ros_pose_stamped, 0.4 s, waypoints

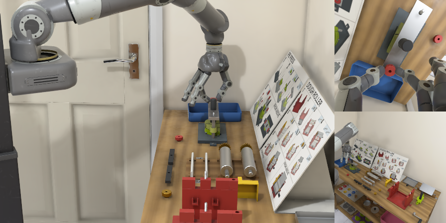R 730 111 927, 0 0 -100, -100 8 0, 21, tips 0 -24 175, 30 97 176, 0 21 178, -30 103 173. Base. Camera -260 -1647 1551, 39 86 -32, 91 -41 0
pose: {position: {x: 0.7297, y: 0.1110, z: 0.9268}, orientation: {x: 0.679, y: -0.734, z: 0.003, w: 0.000}}
gripper: {position: 0.0214}
thumb: {thumb_x: 0.0000, thumb_y: -0.0241, thumb_z: 0.1753}
index: {index_x: 0.0303, index_y: 0.0972, index_z: 0.1757}
middle: {middle_x: 0.0000, middle_y: 0.0206, middle_z: 0.1777}
ring: {ring_x: -0.0303, ring_y: 0.1028, ring_z: 0.1731}
base: {forward: 0.0000, left: 0.0000, turn_left: 0.000}

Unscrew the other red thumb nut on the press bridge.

pose: {position: {x: 0.7299, y: 0.1110, z: 0.9276}, orientation: {x: 0.723, y: -0.691, z: 0.003, w: 0.000}}
gripper: {position: 0.0066}
thumb: {thumb_x: 0.0000, thumb_y: -0.0093, thumb_z: 0.1704}
index: {index_x: 0.0303, index_y: 0.0969, index_z: 0.1758}
middle: {middle_x: 0.0000, middle_y: -0.0018, middle_z: 0.1686}
ring: {ring_x: -0.0303, ring_y: 0.1025, ring_z: 0.1733}
base: {forward: 0.0002, left: 0.0000, turn_left: 0.000}
